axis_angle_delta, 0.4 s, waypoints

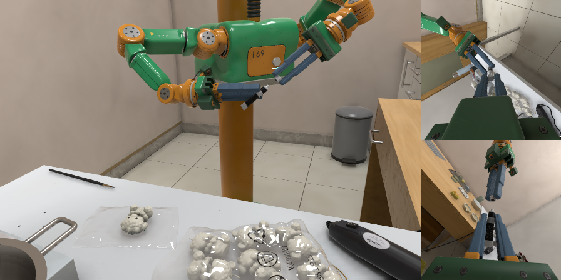R 379 -185 877, 72 69 8, 39 -49 78, 15. L 394 -128 908, -10 -81 -57, 35 51 -79, 13. Camera 986 -540 1039, -87 34 -37, 38 92 -5

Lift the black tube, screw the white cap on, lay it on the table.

right position: 0.0 0.0 0.0; gripper: 1.2
left position: -0.1 -1.6 -0.8; rotation: 0.02 -0.17 0.99 0.7; gripper: 1.1
